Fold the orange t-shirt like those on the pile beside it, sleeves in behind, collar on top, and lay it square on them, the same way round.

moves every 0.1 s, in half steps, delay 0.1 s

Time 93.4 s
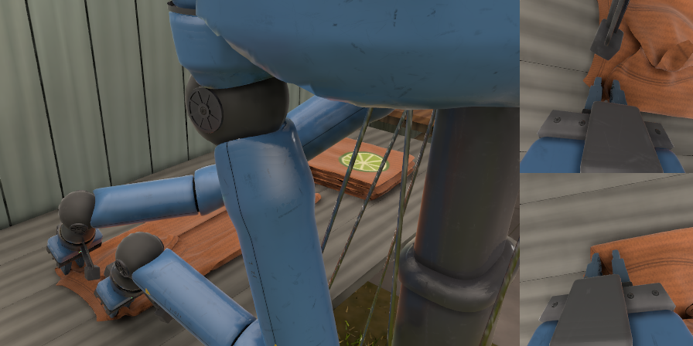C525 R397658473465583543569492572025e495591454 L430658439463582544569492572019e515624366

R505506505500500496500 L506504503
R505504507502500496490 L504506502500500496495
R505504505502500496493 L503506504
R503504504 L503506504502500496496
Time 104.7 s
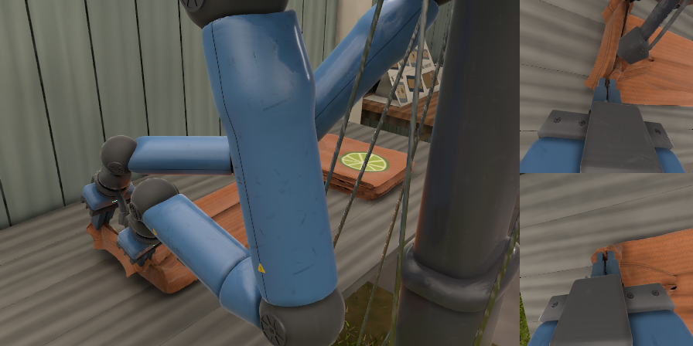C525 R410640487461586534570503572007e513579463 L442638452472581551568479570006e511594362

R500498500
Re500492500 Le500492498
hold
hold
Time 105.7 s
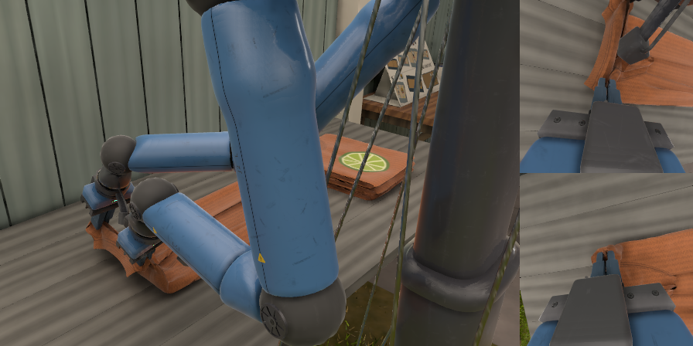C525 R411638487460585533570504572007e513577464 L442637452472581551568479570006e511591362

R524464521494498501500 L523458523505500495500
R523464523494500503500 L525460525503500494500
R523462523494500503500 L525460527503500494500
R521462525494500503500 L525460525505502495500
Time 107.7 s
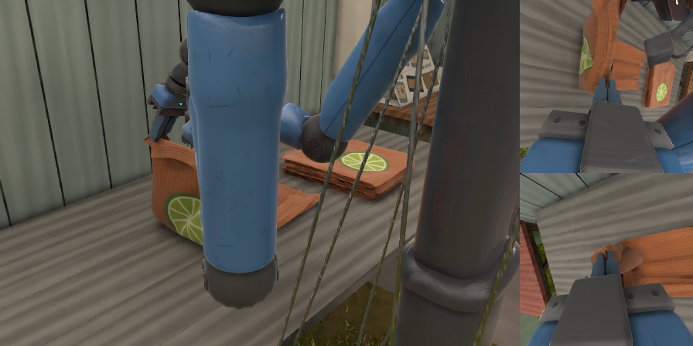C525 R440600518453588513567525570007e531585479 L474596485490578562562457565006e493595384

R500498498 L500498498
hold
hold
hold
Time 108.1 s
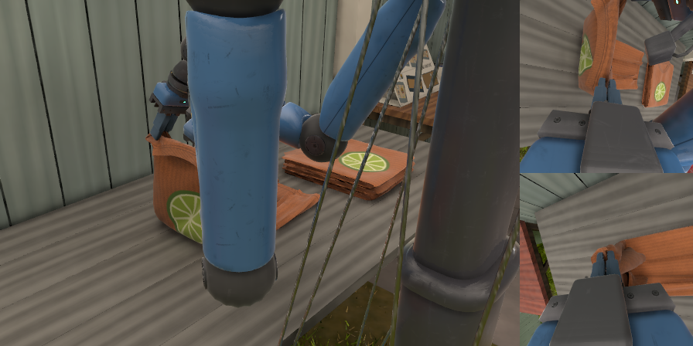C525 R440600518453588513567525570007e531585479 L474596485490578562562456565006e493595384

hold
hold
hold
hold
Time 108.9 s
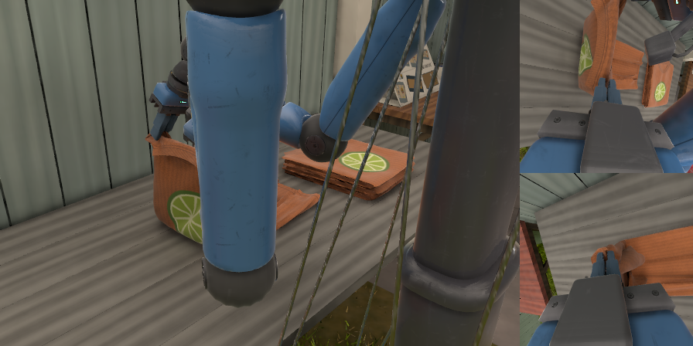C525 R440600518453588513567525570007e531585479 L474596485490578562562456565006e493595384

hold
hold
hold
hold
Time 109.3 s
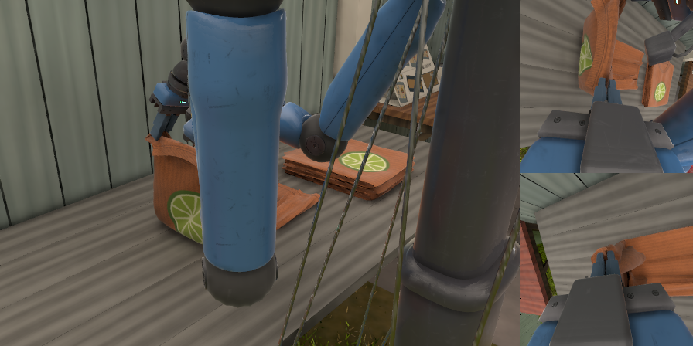C525 R440600518453588513567525570007e531585479 L474596485490578562562456565006e493595384

hold
hold
hold
hold
hold
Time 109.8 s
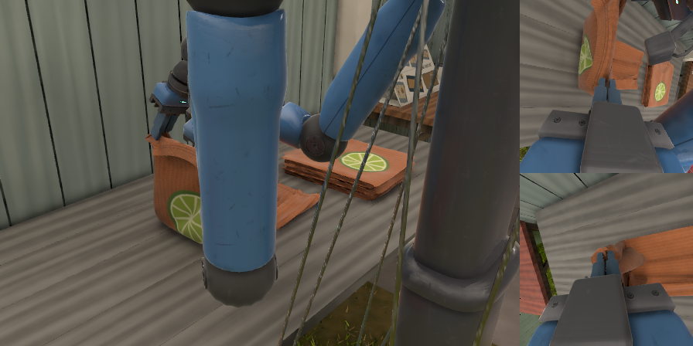C525 R440600518453588513567525570007e531585479 L474596485490578562562456565006e493595384

hold
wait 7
R498500498 L498500498 B500499500
R497500496 L497500496 B500498500
R495498495 L497500496 B500497500
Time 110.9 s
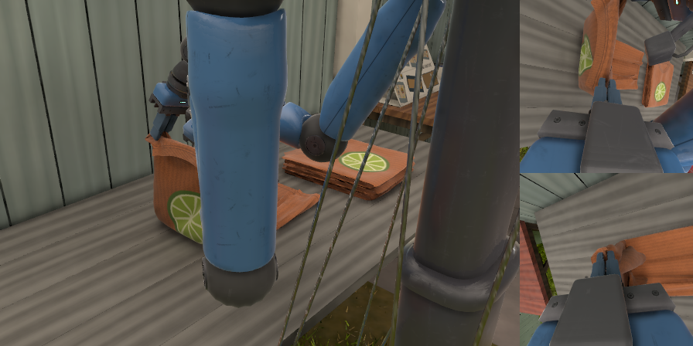C525 R440600518454588513567525570007e531585479 L473596485490578562562456565006e493595383

R495498495 L497498496 B500496500
R495498493 L495498493 B500495500
R493500491 L493500491 B500494500
R491500491 L491500491 B500493500
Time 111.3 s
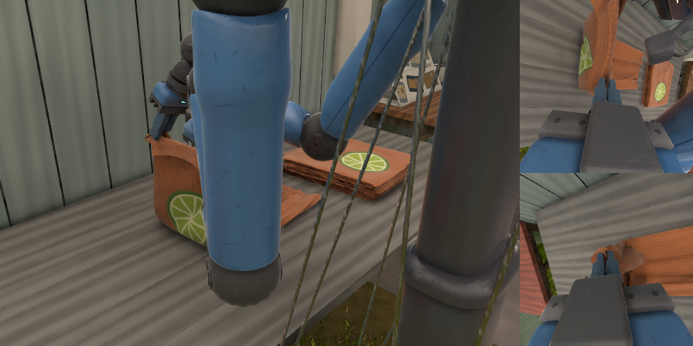C525 R440600518453588513567525570007e532585480 L473596485490578562563456565006e494595384

R491500491 L489498491 B500492500
R491500489 L489498489 B500492500
R490500487 L490500487 B500491500
R486498484 L488500484 B500491500
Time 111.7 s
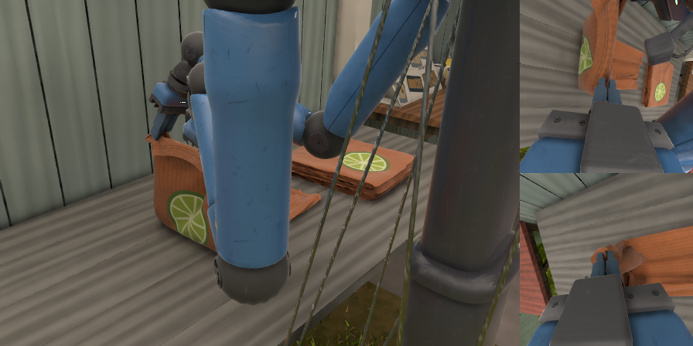C525 R440600518453588513567525570007e533584482 L474596485490578562562456565006e498595385

R486498484 L486500484 B500490500
R486498484 L484498484 B500489500
R484500484 L484498484 B500488500
R484500484 L484500482 B500487500
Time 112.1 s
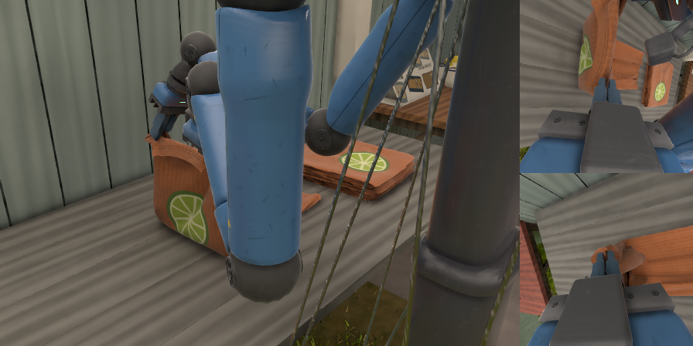C525 R440600518454588513567525570007e534584484 L473596485490578562563456565006e502595386

R482498482 L484500482 B500487499
R480498479 L482500482 B500486499
R480500479 L480500479 B500486500
R481500477 L481498477 B500486500
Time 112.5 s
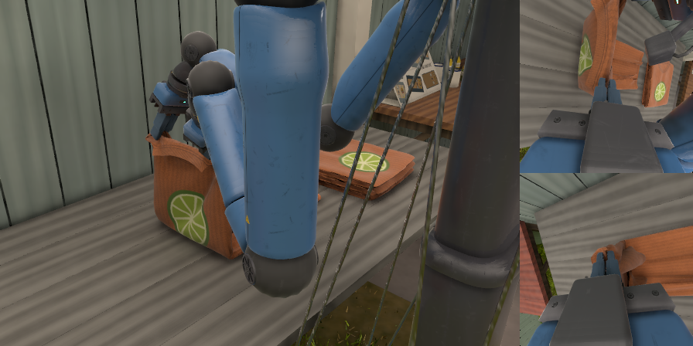C525 R440600518454588513567525570007e536583487 L474596485490578562563456565006e508595388

R481498477 L481498477 B500485500
R478498479 L481500477 B500484500
R479500477 L479500477 B501484500
R481500477 L479500477 B501484500
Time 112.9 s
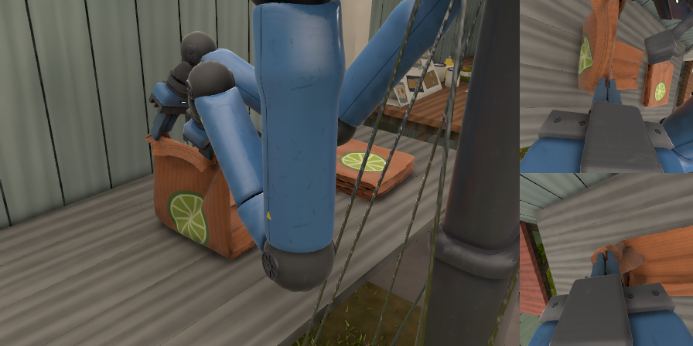C525 R440600518454588513567525570007e538581490 L474596485490578562563456565006e513594391

R477498477 L477500477 B500484500
R477498477 L477500477 B500484500
R479500475 L477498475 B500483500
R477498473 L477498475 B500483500
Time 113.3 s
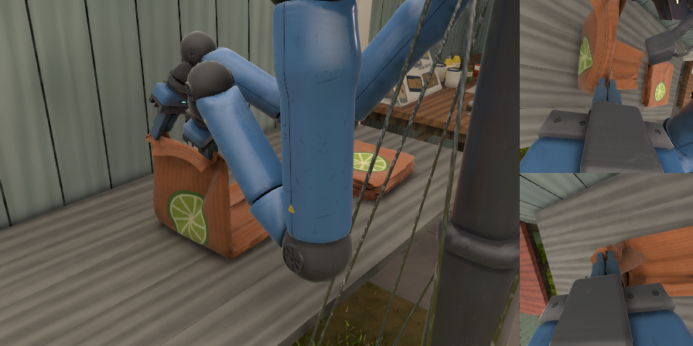C525 R440600518454588513567525570007e540579494 L473596485490578562563456565006e521594397

R477498475 L479500475 B500483500
R477500477 L479500475 B500483499
R477500477 L477500477 B500483499
R477498475 L477500477 B500483500
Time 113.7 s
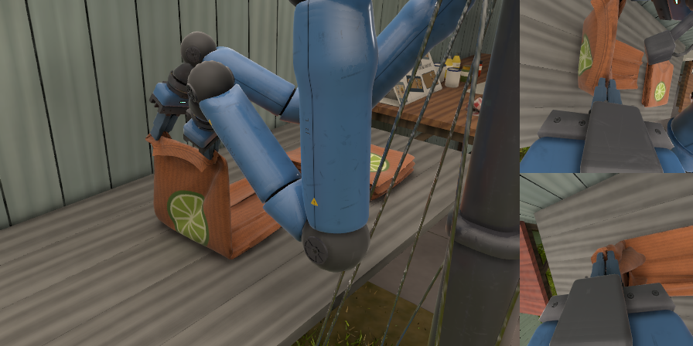C525 R440600518454588513567525569007e541577498 L474596485491578562563456564006e528594403

R477500475 L477498475 B500483500
R477498477 L477498475 B500483500
R479498475 L479500477 B500484500
R479500475 L479500477 B500484500
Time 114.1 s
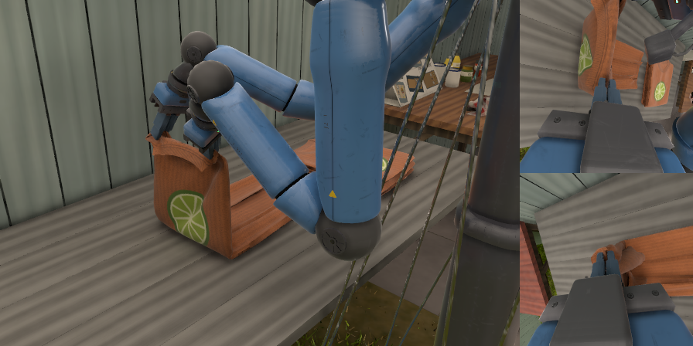C525 R440600518454588513567525570007e542575500 L474596485490578562563456564006e533594408

R479498477 L479500477 B500484500
R479498477 L479500477 B500484500
R480500479 L479498477 B500485500
R480498479 L481498477498498500500 B500486500
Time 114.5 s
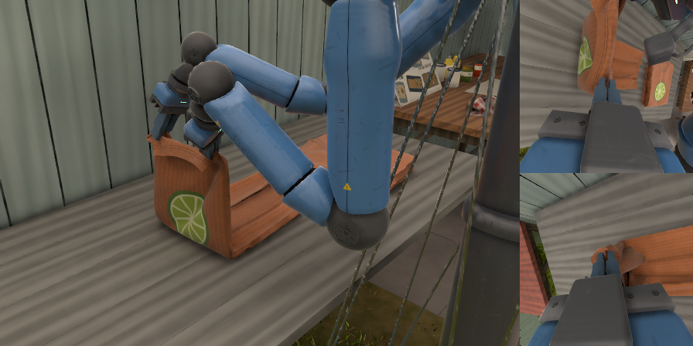C525 R441600518454588513567525570007e544572503 L474596485490578562563456564006e537594415

R480498479 L482500480 B500486500
R480500479 L480500479 B500486500
R482500480 L482500480 B500486500
R484500482 L484500482 B500487500
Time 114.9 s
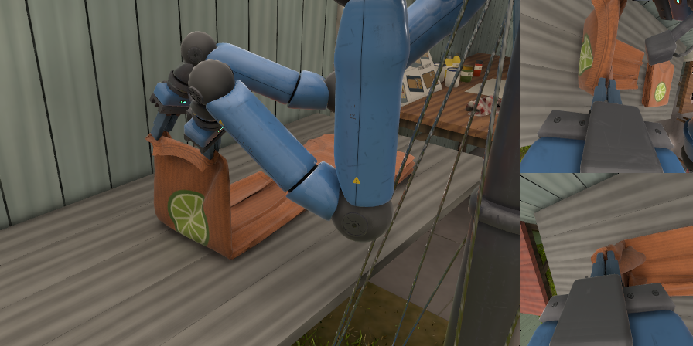C525 R441600518454588513567525569007e545569507 L474596485490578562562457565006e541595423

R484498484 L484500484 B501488499
R484498484 L484498484 B501489499
R486500484 L486498484 B500490500
R486498486 L486500486 B499490501
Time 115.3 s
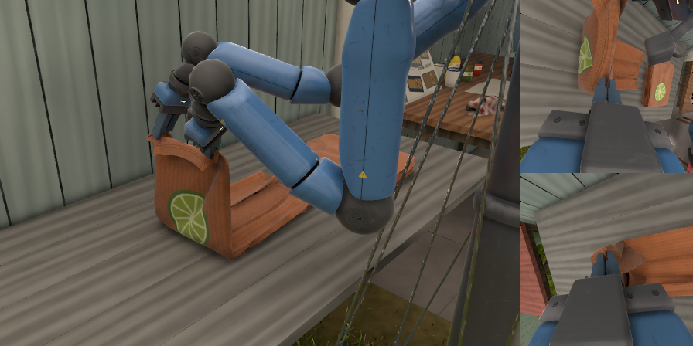C525 R441600519454588513567525569007e546567508 L474596486490578561562457565006e542595427

R488498484 L488500486 B500491500
R492498487 L492498487 B500492500
R491498489 L491498489 B500493500
R489500491 L491500491 B500493500
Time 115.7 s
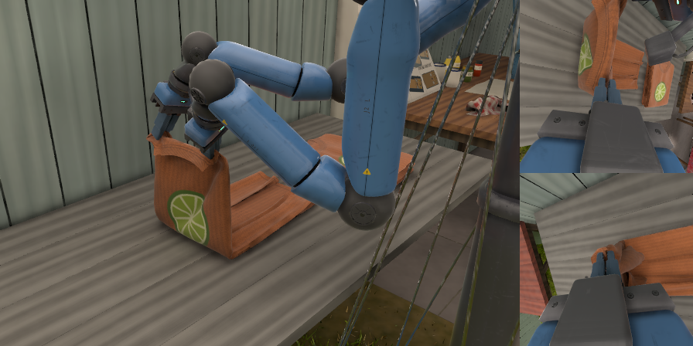C525 R441600518453588513567525570007e546564510 L474596485490578561562457565006e543595431

R491500493 L491500491 B500494500
R493500493 L493500493 B500495500
R495498493 L495500493 B500496500
R497498494 L497498494 B500497500
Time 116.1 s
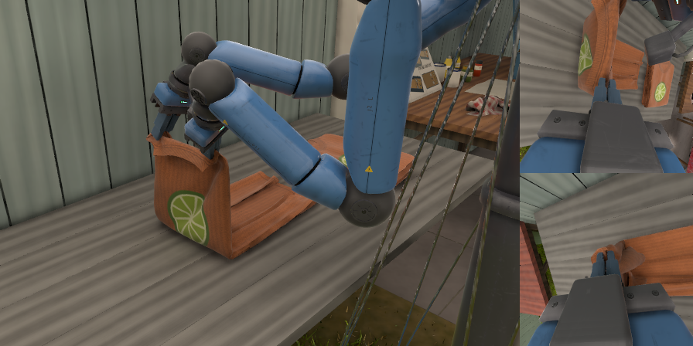C525 R441600518454588513567525569007e547563511 L474596485490578561562457565006e544595433

B500498500
R498500498 L498500498 B500498500
hold
hold
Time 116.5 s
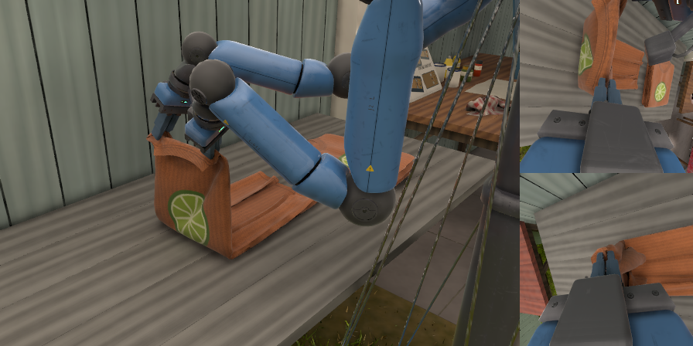C525 R441600518454588513567525570007e547562511 L474596485490578561562457565006e544595434

hold
hold
hold
hold
hold
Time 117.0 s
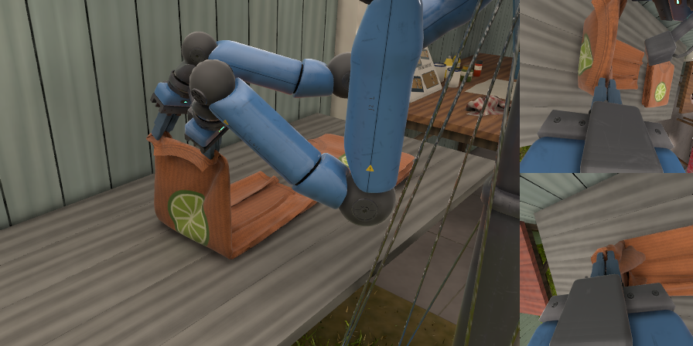C525 R441600518453588513567525570007e547562511 L474596485490578561562457565006e544595434

hold
hold
hold
hold
hold
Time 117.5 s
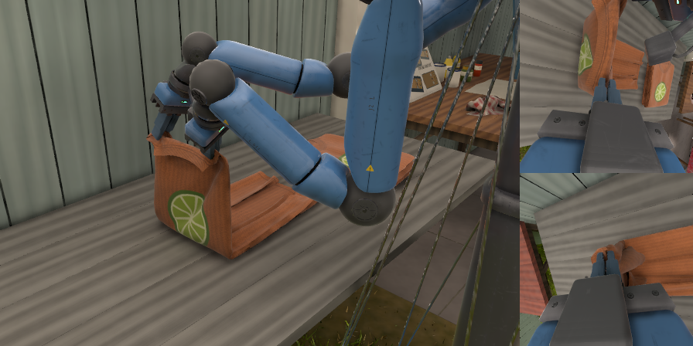C525 R441600518454588513567525570007e547562511 L474596485490578561562457565006e544595434

hold
R509498509 L509496507498500504500
R518498520502500498500 L516496516495500507500
R523500525 L523496523493500509500
R525502527 L527498528493500509500
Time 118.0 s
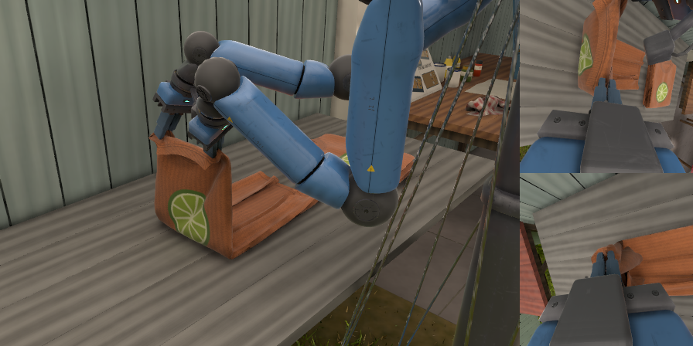C525 R443600521454588514567524570007e549564513 L476596488487579559564461566006e547595433

R527504528500500498500 L529502528493500507500
R527502526502500498500 L527502528493500507500
R525504525 L527502528493500507500
R525506525 L529504528493500507500
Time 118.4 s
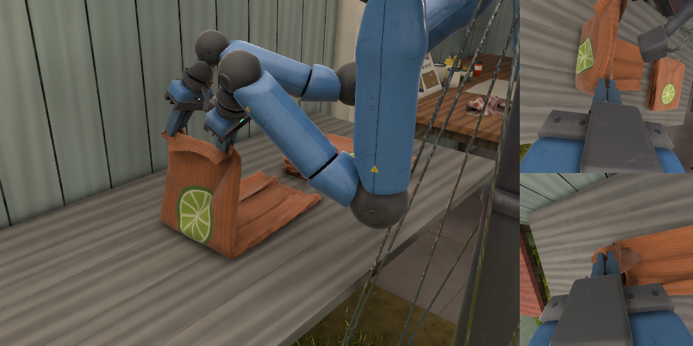C525 R448601526455588514568523570007e552568515 L482596493483582555566468568006e549595431

R527504528 L529504528495500507500
R529506528 L529504528495500507500
R527508528 L531510528495500507500
R527514528 L530514530495500507500
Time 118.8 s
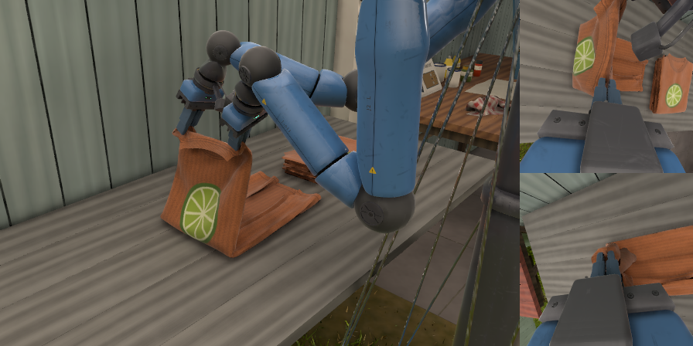C525 R454602532455588515568523570007e557572517 L488597499478583551567475570006e551594427

R527520528 L530522530495500507500
R527526528498500500500 L530528530495500507500
R529532530498500502500 L530534530497500508500
R529534530 L530536532497500508500
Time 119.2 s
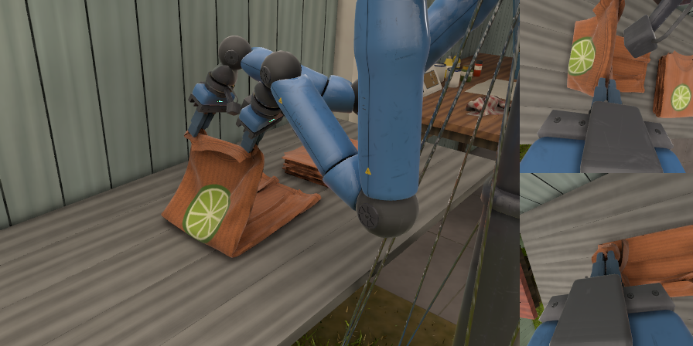C525 R460606538455588514568523570007e563576519 L494602506472584547568482571006e550594423

R529538528498500502500 L532540532497500508500
R527538530498500504500 L532542530497500506500
R529536530498500504500 L530540530500500504500
R529534528 L530538530500500504500
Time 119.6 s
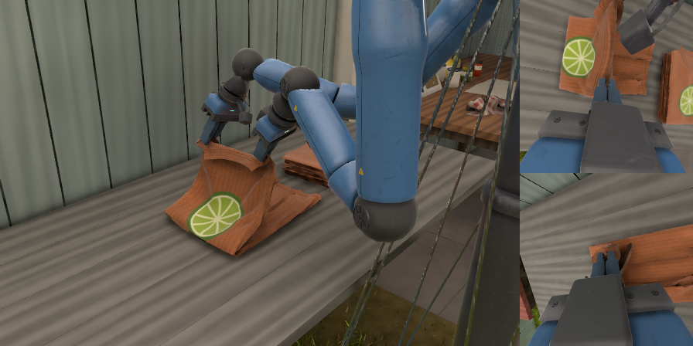C525 R467616546453587513567526570006e572582522 L502612514467583545569488572006e548593419

R527534528498500502500 L531536528500500504500
R527534528496500503500 L530534530502500502500
R529534528496500503500 L530534530502500502500
R529532528496500503500 L530536530
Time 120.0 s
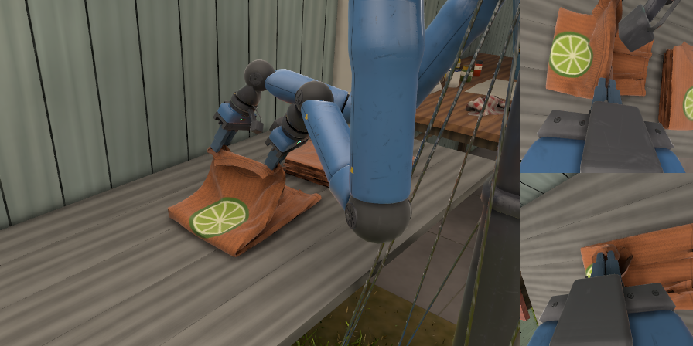C525 R473623552451587510566529569006e578585524 L509620521465582545569490572006e545594419

R527532530496500503500 L530536530502500502500
R527534528496500503500 L530534530
R527534526496500503500 L529536528502502502500
R527534528496500503500 L527536528502502502500
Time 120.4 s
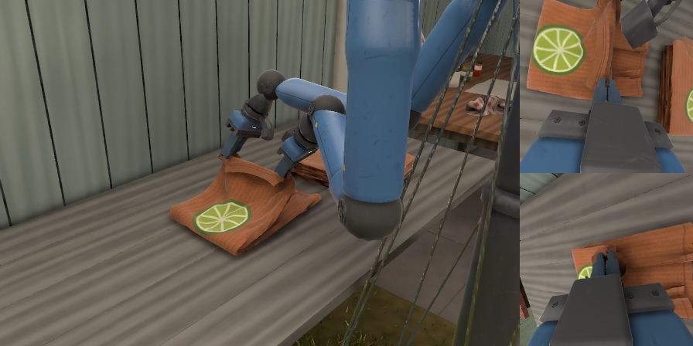C525 R479631558449586507565533568006e584588525 L515628528463581546569491572006e543594422

R525532527496500503500 L527532528502500502500
R525530525496500503500 L529532526502500502500
R525530523494500503500 L527532526502500502500
R523530523494500503500 L525530525
